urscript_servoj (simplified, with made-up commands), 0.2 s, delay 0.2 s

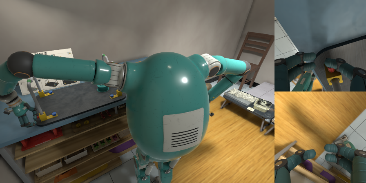R joints 23 82 -84 115 -151 37 104, 138 -413 603, -1 -1 -100, -84 54 1, 18, tips 0 -18 130, 12 17 131, -12 17 131. L joints 80 119 -122 75 -35 61 -61, 180 693 878, 6 -23 -97, 99 -10 8, 18, tips 0 18 129, 12 -17 131, -12 -17 131. Torso joints 468. Base. Camera -564 287 1466, 81 -22 -54, -26 -96 -1
right: servoj([0.4024, 1.4368, -1.4582, 1.9998, -2.6270, 0.6391, 1.8145])
right: rq_move(219)
right: set_thumb([0.000, -0.018, 0.130])
right: set_index([0.012, 0.017, 0.131])
right: set_middle([-0.012, 0.017, 0.131])
left: servoj([1.4030, 2.0833, -2.1312, 1.3130, -0.6191, 1.0638, -1.0633])
left: rq_move(219)
left: set_thumb([0.000, 0.018, 0.129])
left: set_index([0.012, -0.017, 0.131])
left: set_middle([-0.012, -0.017, 0.131])
set_torso([0.468])
set_base([0.000, 0.000, 0.0000])

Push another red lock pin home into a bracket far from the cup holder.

right: set_thumb([0.000, -0.018, 0.129])
right: set_index([0.012, 0.017, 0.130])
left: servoj([1.4024, 2.0329, -2.1344, 1.2221, -0.5798, 1.1093, -1.0936])
left: set_thumb([0.000, 0.019, 0.129])
left: set_middle([-0.012, -0.016, 0.131])
set_base([0.000, 0.000, -0.0004])
